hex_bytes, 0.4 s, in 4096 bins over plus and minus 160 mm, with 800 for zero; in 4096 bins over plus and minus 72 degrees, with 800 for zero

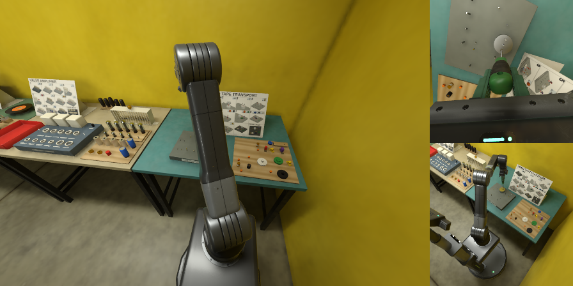R -86 439 725, 1 100 0, -26 0 97, 32. Base. Head 8 43. Camera 1527, 0 69 72, 100 0 0

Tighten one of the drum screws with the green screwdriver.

7F77FF84E801809603CD6800800800800800
